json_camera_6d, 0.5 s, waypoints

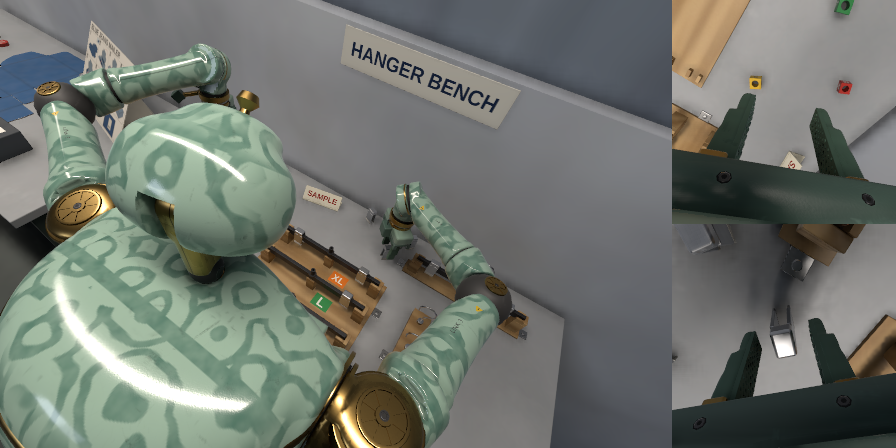R 155 72 899, -13 64 76, 14 77 -62, 44. L -310 -219 837, -14 63 76, 15 -75 65, 50. Base. Camera 751, 14 -63 -76
{"right": {"position": [0.155, 0.072, 0.899], "rotation": [0.981, -0.024, 0.192, 0.141, 0.770, -0.623], "gripper": 0.044}, "left": {"position": [-0.310, -0.219, 0.837], "rotation": [-0.979, -0.205, -0.005, 0.153, -0.746, 0.648], "gripper": 0.050}, "base": [0.000, 0.000, 0.000]}

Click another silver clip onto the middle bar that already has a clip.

{"right": {"position": [0.154, 0.077, 0.905], "rotation": [0.981, -0.025, 0.191, 0.140, 0.771, -0.621], "gripper": 0.004}, "left": {"position": [-0.310, -0.219, 0.837], "rotation": [-0.979, -0.205, -0.005, 0.153, -0.746, 0.648], "gripper": 0.050}, "base": [0.000, 0.000, 0.000]}
